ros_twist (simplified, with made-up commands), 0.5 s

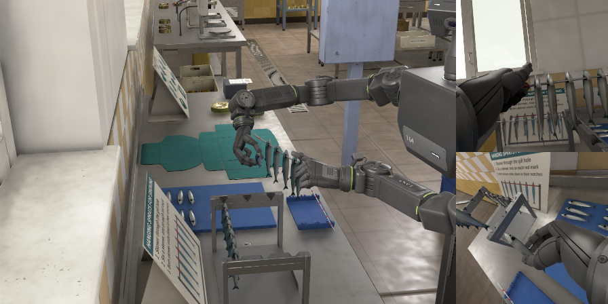R 504 -271 205, -46 73 -50, 85 20 -49, 13, tips 13 25 104, 20 51 105, 5 50 105, -8 36 47, -18 35 43. L 511 24 279, 59 -64 -49, -73 -16 -67, 0, tips 45 -84 65, 19 -39 47, 4 -37 45, -10 -35 39, -24 -37 42. Base. Camera 1015 1214 890, -25 -89 -39, -96 28 -2

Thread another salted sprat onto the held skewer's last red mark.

right_twist: {linear: {x: 0.050, y: 0.000, z: 0.089}, angular: {x: 0.88, y: -0.48, z: -0.28}}
right_gripper: {position: 0.000}
right_thumb: {thumb_x: 0.000, thumb_y: 0.000, thumb_z: 0.000}
right_index: {index_x: 0.000, index_y: 0.000, index_z: 0.000}
right_middle: {middle_x: 0.000, middle_y: 0.000, middle_z: 0.000}
right_ring: {ring_x: 0.000, ring_y: 0.000, ring_z: 0.000}
right_little: {little_x: 0.000, little_y: 0.000, little_z: 0.000}
left_twist: {linear: {x: 0.000, y: -0.001, z: 0.000}, angular: {x: 0.00, y: 0.00, z: 0.00}}
left_gripper: {position: 0.000}
left_thumb: {thumb_x: 0.000, thumb_y: 0.000, thumb_z: 0.000}
left_index: {index_x: 0.000, index_y: 0.000, index_z: 0.000}
left_middle: {middle_x: 0.000, middle_y: 0.000, middle_z: 0.000}
left_ring: {ring_x: 0.000, ring_y: 0.000, ring_z: 0.000}
left_little: {little_x: 0.000, little_y: 0.000, little_z: 0.000}
cmd_vel: {linear: {x: 0.000, y: 0.000}, angular: {z: 0.000}}
